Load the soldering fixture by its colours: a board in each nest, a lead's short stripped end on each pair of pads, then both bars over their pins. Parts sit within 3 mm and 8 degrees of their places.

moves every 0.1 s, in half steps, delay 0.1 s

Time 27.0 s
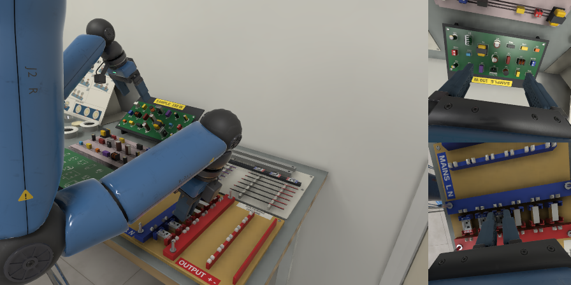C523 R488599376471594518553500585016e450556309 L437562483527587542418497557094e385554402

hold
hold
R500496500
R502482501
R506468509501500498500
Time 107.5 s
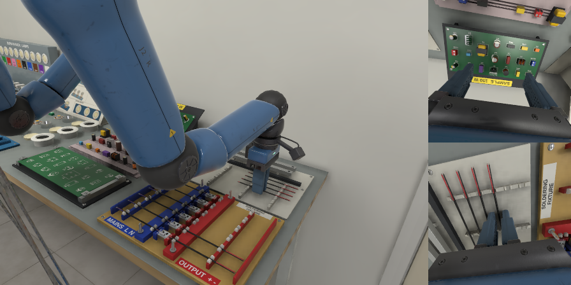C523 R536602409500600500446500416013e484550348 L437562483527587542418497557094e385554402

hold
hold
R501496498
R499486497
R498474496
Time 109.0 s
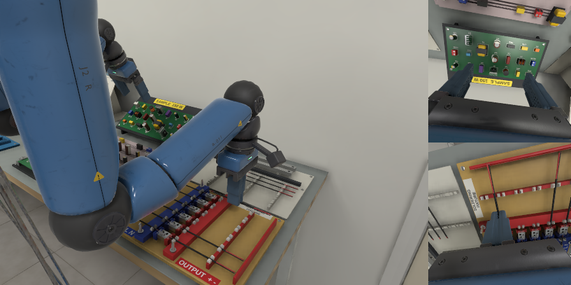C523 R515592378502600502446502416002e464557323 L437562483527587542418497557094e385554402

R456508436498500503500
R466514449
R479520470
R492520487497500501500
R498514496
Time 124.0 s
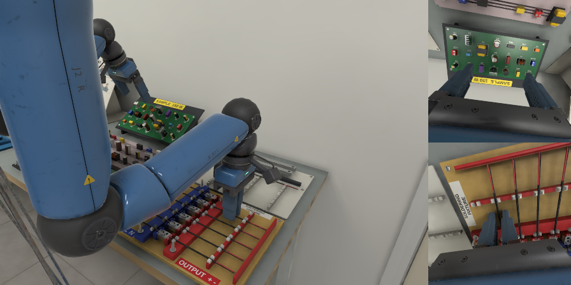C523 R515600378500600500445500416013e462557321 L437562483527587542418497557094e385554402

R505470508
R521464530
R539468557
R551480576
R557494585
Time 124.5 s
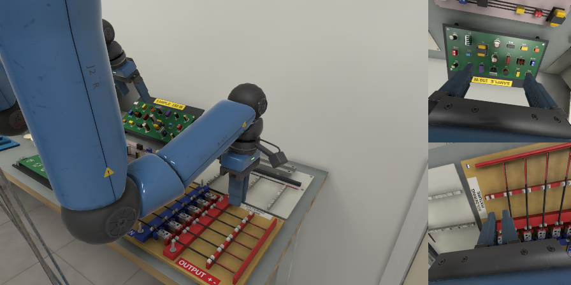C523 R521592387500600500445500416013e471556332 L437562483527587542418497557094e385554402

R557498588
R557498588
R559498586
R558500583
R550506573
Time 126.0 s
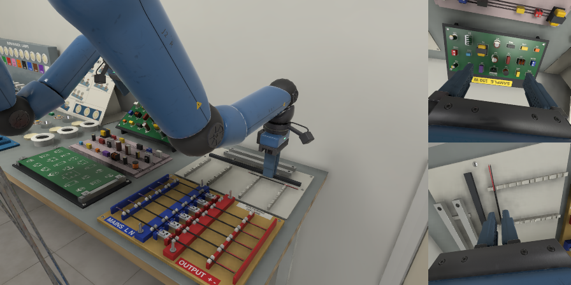C523 R545598423500600500445500416013e494541360 L437562483527587542418497557094e385554402

R500518500
R500514500
R498510499
R500506500
hold
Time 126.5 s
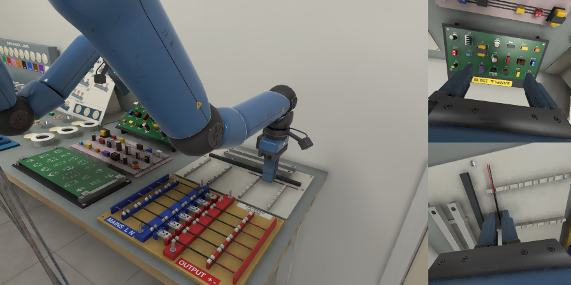C523 R544602423500600500445500416013e494541360 L437562483527587542418497557094e385554402

R500500500
R499500497500500500487
hold
hold
hold
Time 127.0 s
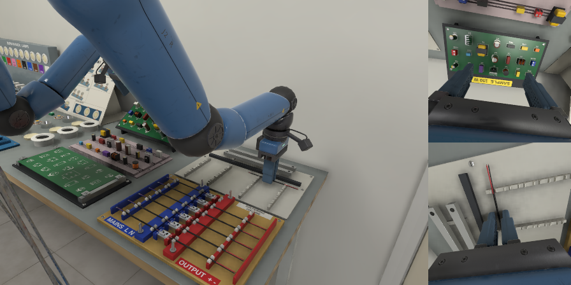C523 R545602422500600500445500416008e494541360 L437562483527587542418497557094e385554402

hold
hold
R500498500
R500486500
R497472498
R488460485
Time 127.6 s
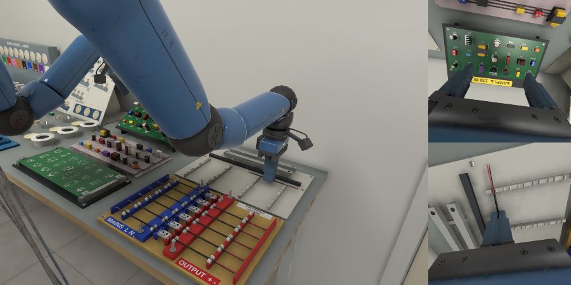C523 R545601422500600500445500416002e494541360 L437562483527587542418497557094e385554402

R479454467
R464466445
R450484427
R445494416
R445498416
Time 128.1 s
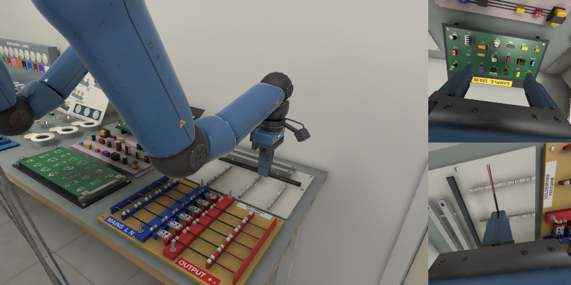C523 R535592409500600501445501416002e483551346 L437562483527587542418497557094e385554402

R445502419
R448504423
R454508432
R464514445
R479520467
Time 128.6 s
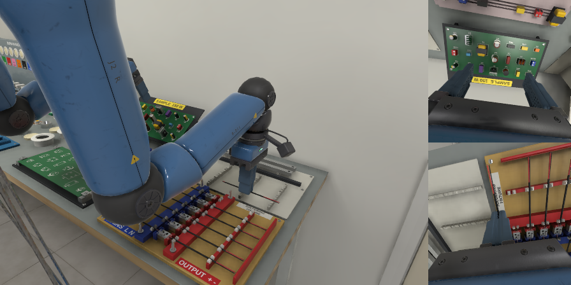C523 R522593388500600501445501416002e469557330 L437562483527587542418497557094e385554402

R491520485
R498516496
R500510500
hold
hold
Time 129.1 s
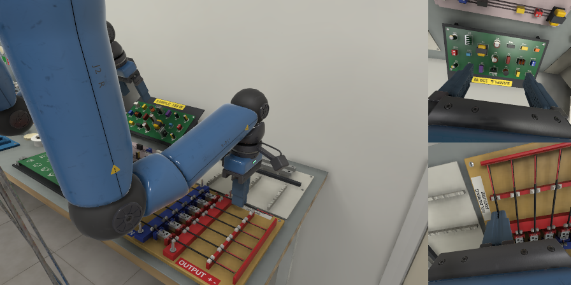C523 R520597385500600500445500416002e468557327 L437562483526587542418497557094e385554402

hold
R500502500
R500508500
R500512500
R500512500
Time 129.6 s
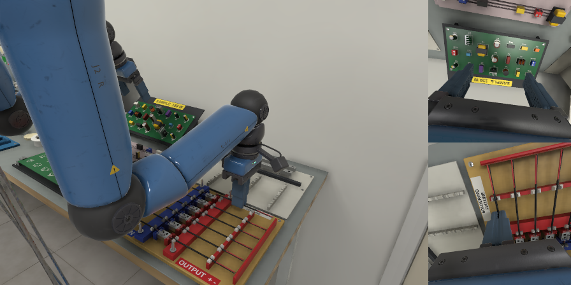C523 R520598385500600500445500416002e467557327 L437562483527587542418497557094e385554402

R499510497
R499506497500500500511
R500502500
hold
R500500500
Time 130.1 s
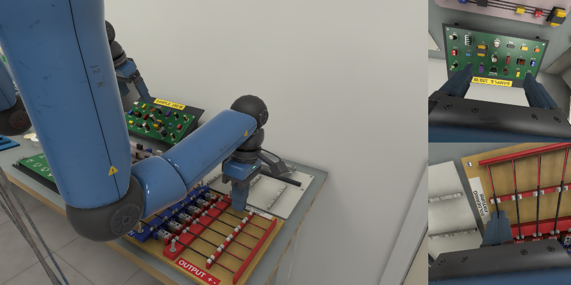C523 R520600385500600500445500416003e467557327 L437562483527587542418497557094e385554402

hold
hold
R500496500
R500484500
R503470507
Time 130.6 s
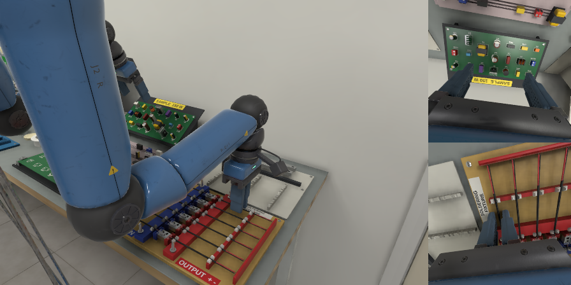C523 R520599385500600500445500416013e467557327 L437562483527587542418497557094e385554402

R515464531
R528466559500500500513
R537480579
R541494591
R543500592
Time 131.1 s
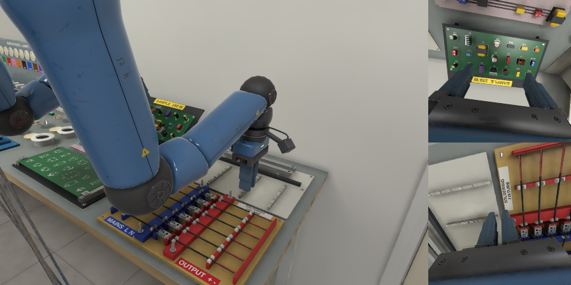C523 R527592402500600500445500416014e479553342 L437562483526587542418497557094e385554402

R543498592
R543498592
R543498592
R543500592
R542500589
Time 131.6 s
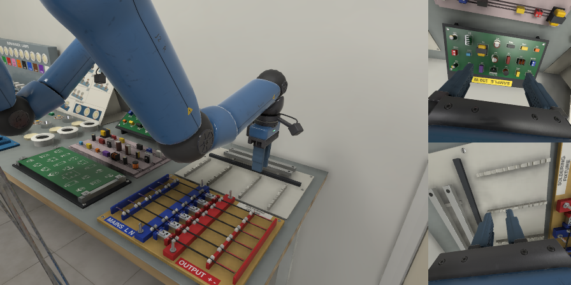C523 R539592427500600499445499416026e492540363 L437562483526587542418497557094e385554402

R537502579
R531506566
R519510544
R511512524
R505512508
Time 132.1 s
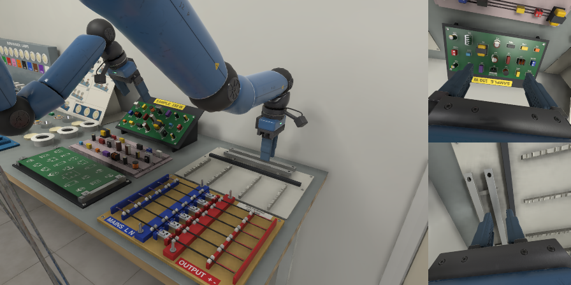C523 R546594442500600500445499416026e500526377 L437562484526587542418497557094e385554402

R502508501
hold
hold
hold
R498508499
R497518501
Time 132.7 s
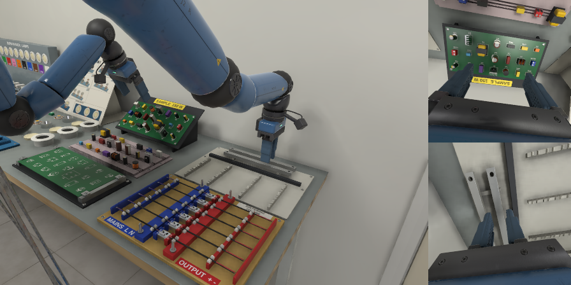C523 R546596443500600500445500416026e501524378 L437562483527587542418497557094e385554402

R497522501
R500520500
R500514500
R500506500500500500474
R500502500
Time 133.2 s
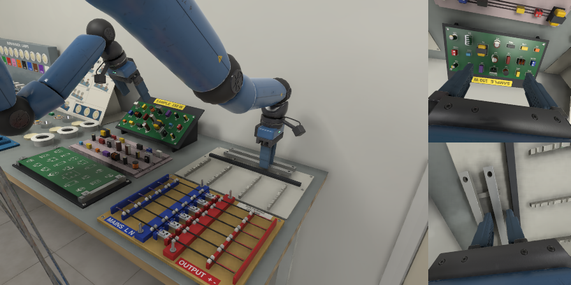C523 R546601443500600500445500416026e502523379 L437562483527587542418497557094e385554402

hold
hold
hold
hold
hold
hold
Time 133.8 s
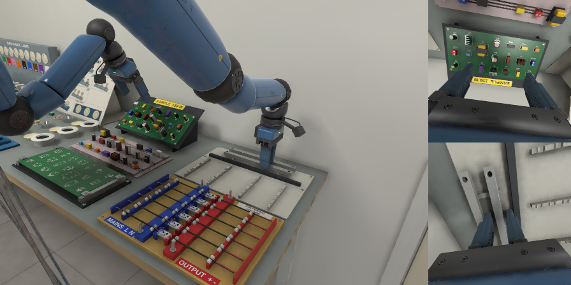C523 R546601443500600500445500416014e502523379 L437562483527587542418497557094e385554402

hold
hold
R500496500
R498484499
R495468497
R482456484500504500500
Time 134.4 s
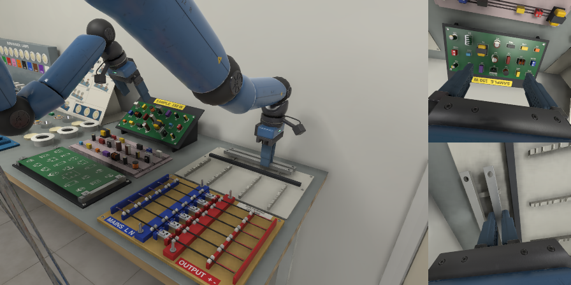C523 R546598443500600500445500416013e501525378 L437562484526587542418497557094e385554402

R469448468500506500500
R449460450500520500500
R429480432499542502500
R417496419499556502500
R413500417499564502500
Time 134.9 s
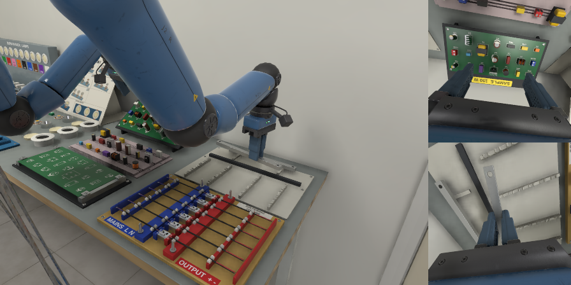C523 R533589430501600500428501431013e491539366 L437562483527587542418497557094e385554402

R413502417499566502500
R415502418499566502500
R415502418502566501500
R415500418504566501500
R415500418504566501500
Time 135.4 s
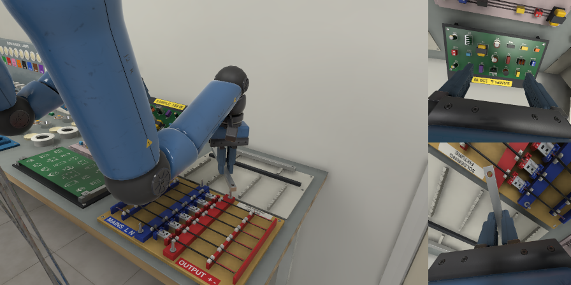C523 R507589406501600502400502492013e470555337 L437562484527587542418497557094e385554402

R415500418503566502500
R415502418501564503500
R417502419499564504500
R424502429501552503500
R437502440501534503500
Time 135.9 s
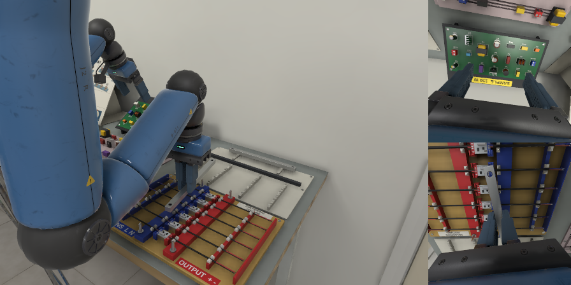C523 R485589384502600503412500548013e458557311 L437562483527587542418497557094e385554402

R455504456498518503500
R471506474493508503500
R486506488493502503500
R495506497
R498504499
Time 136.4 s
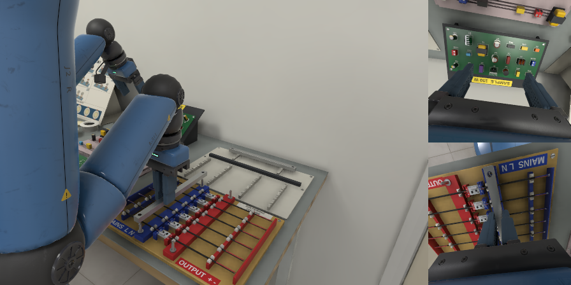C523 R478591377500600500417500555013e456556304 L437562483527587542418497557094e385554402

hold
hold
hold
hold
R502502501
R502506501
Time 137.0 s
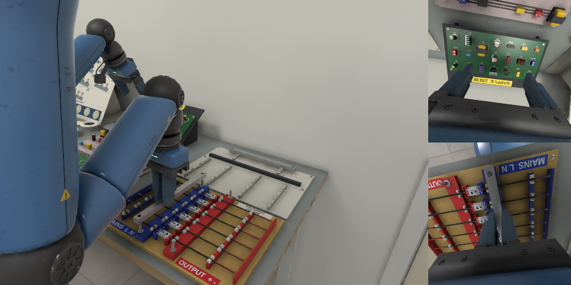C523 R478591377500600500416500555013e456556304 L437562483527587542418497557094e385554402

R500510500
R498512499
R498512499
R500514500
R500514500
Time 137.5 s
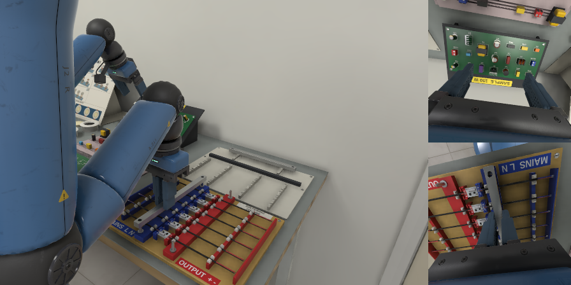C523 R478594377500600500416500555013e456556303 L437562483527587542418497557094e385554402

R500512500
R500508500
R500506500500500500510
R500502500500500500509
hold
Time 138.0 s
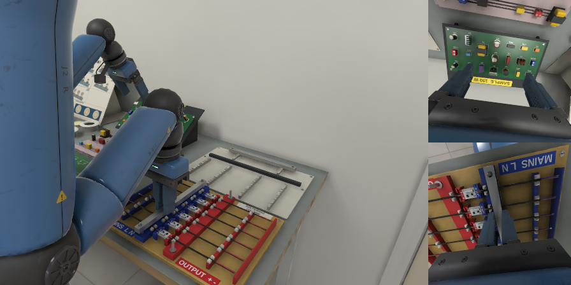C523 R478597377500600500416500555013e456555302 L437562483527587542418497557094e385554402

hold
hold
hold
R500498500
R502486501
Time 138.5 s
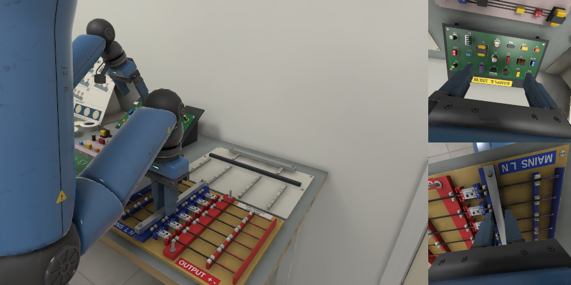C523 R478597377500600500416500555022e456555302 L437562483527587542418497557094e385554402

R506476506
R524476525500494500500
R548482548500488500504
R566490564499472497500
R575498575498454496500
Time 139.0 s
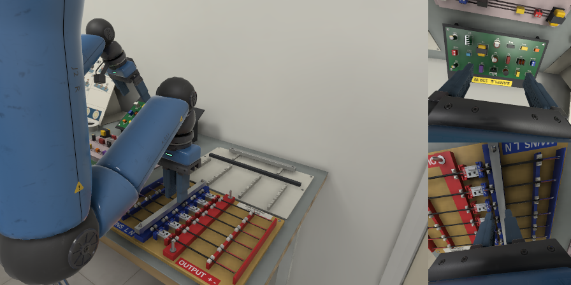C523 R487592386501600500411501545022e459557316 L437562483527587542418497557094e385554402

R577500579499446497500
R578498577499444497500
R578498577501444496500
R578498577502444497500
R578500577501444498500
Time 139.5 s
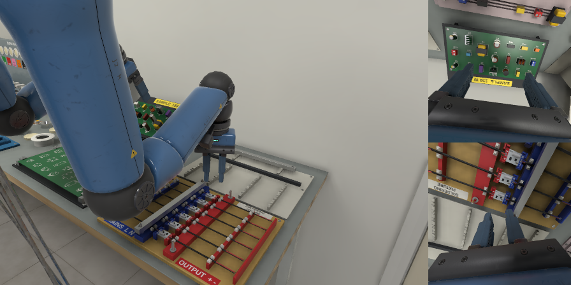C523 R509592408503600500400503494026e471555340 L437562483527587542418497557094e385554402

R578500577501444498500
R577500579503442495500
R576500578504442493500
R576498578505444492500
R578498577505444492500
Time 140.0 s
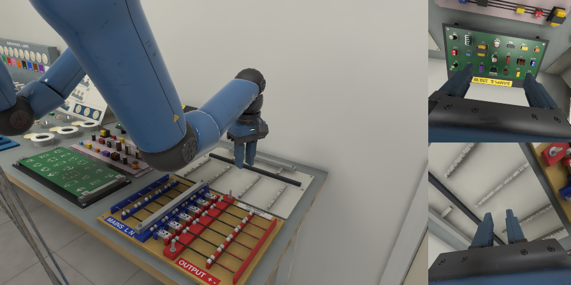C523 R531592430505600504418506443026e486544360 L437562483527587542418497557094e385554402

R577500576505446492500
R572500573506452494500
R561504564505466496500
R550506552504480498500
R532510535
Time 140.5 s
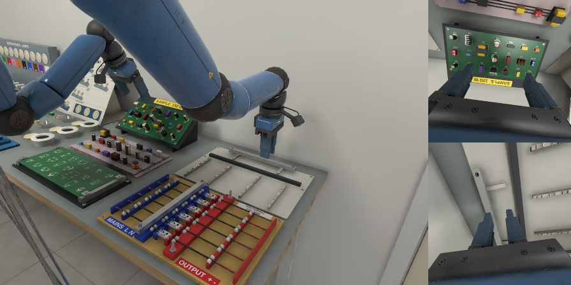C523 R548593447506599509444511418026e498530374 L437562483526587542418497557094e385554402

R517512518
R505512508
R501508503
hold
hold
